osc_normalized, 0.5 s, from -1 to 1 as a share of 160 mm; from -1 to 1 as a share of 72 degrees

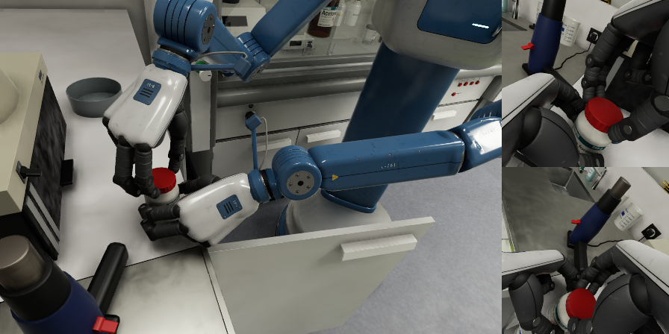R 764 -472 1013, 0 0 -100, 100 -8 0, 49, tips 22 30 176, 34 100 178, 9 102 178, -15 61 79, -31 59 72. L 766 -472 941, -12 -83 -55, -99 15 0, 57, tips 21 -26 176, 34 -104 178, 9 -104 178, -15 -61 79, -31 -59 72. Camera 1076 -205 1411, -71 -21 -67, -38 92 11

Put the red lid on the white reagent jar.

[-0.003, 0.001, 0.002, 0.005, -0.004, -0.788, 0.50, 0.000, 0.000, 0.000, 0.000, 0.000, 0.000, 0.000, 0.000, 0.000, 0.000, 0.000, 0.000, 0.000, 0.000, 0.000, -0.003, -0.002, 0.000, 0.000, 0.000, 0.000, 0.39, 0.009, 0.001, -0.006, 0.000, 0.000, 0.000, 0.000, 0.000, 0.000, 0.000, 0.000, 0.000, 0.000, 0.000, 0.000]
